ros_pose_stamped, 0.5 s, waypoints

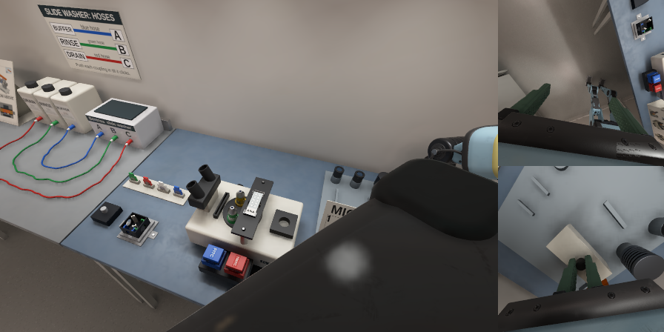R 205 -716 68, -1 0 -100, 99 11 -1, 17. L 349 326 405, 0 -1 -100, 0 -100 1, 110. Base. Head -32 44. Camera 100 -44 654, 61 -38 -69, -53 -85 0
right_pose: {position: {x: 0.2048, y: -0.7163, z: 0.0682}, orientation: {x: -0.667, y: -0.745, z: 0.001, w: 0.004}}
right_gripper: {position: 0.0167}
left_pose: {position: {x: 0.3485, y: 0.3260, z: 0.4054}, orientation: {x: 1.000, y: -0.002, z: 0.000, w: 0.003}}
left_gripper: {position: 0.1100}
base: {forward: 0.0000, left: 0.0000, turn_left: 0.000}
head: {pan: -0.559, tilt: 0.768}

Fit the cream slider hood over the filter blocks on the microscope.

right_pose: {position: {x: 0.2300, y: -0.6548, z: 0.1388}, orientation: {x: -0.730, y: -0.683, z: -0.004, w: 0.002}}
right_gripper: {position: 0.0004}
left_pose: {position: {x: 0.3482, y: 0.3262, z: 0.4057}, orientation: {x: 1.000, y: -0.002, z: 0.001, w: 0.003}}
base: {forward: -0.0002, left: 0.0000, turn_left: 0.000}
head: {pan: -0.561, tilt: 0.770}
